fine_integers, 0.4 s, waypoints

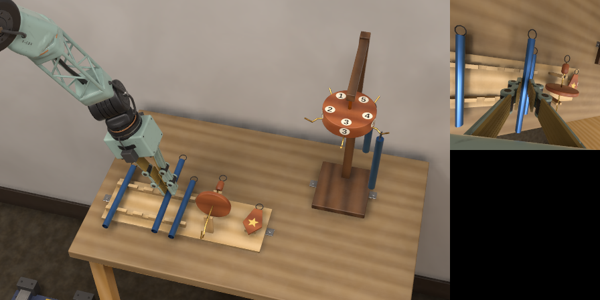R 752 -501 813, 4 -36 -93, 0 -93 36, 16. Camera -459 -1064 2414, 64 21 -74, 27 -96 -3
75232,-50128,81260,27739,108,602,1623

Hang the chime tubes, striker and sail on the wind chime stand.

77320,-61608,92033,27613,73,7048,0
